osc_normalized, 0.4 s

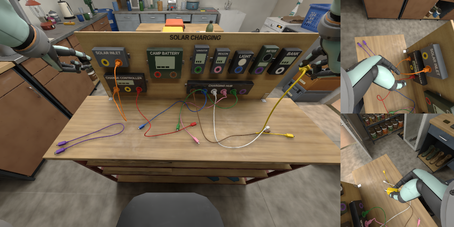R 408 -338 360, 68 -23 -69, -70 -48 -53, 1, tips 12 29 104, 14 47 106, 6 38 52. L 500 270 329, 70 -55 -46, 0 -64 77, 10, tips 13 -23 105, 12 -56 105, 5 -36 62. Base. Head 0 42. Camera 142 1 503, 64 0 -76, 0 -100 0

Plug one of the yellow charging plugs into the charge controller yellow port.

[0.013, 0.064, 0.599, 0.189, -0.235, 0.394, 1.00, 0.000, 0.000, 0.000, 0.000, 0.000, 0.000, 0.000, 0.000, 0.000, -0.001, -0.002, 0.001, 0.000, 0.000, 0.000, 0.75, 0.000, 0.000, 0.000, 0.000, 0.000, 0.000, 0.000, 0.000, 0.000, 0.000, 0.000, 0.000, 0.000, 0.000]
